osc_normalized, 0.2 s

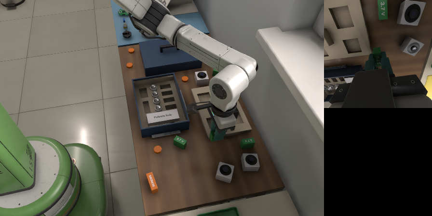R 675 -229 74, 1 -1 -100, 1 -100 1, 19. Base. Camera 404 -672 832, 13 61 -78, 97 -24 -2

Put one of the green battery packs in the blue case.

[-0.084, 0.247, 0.133, 0.003, 0.003, -0.011, 0.99, 0.000, 0.000, 0.000]
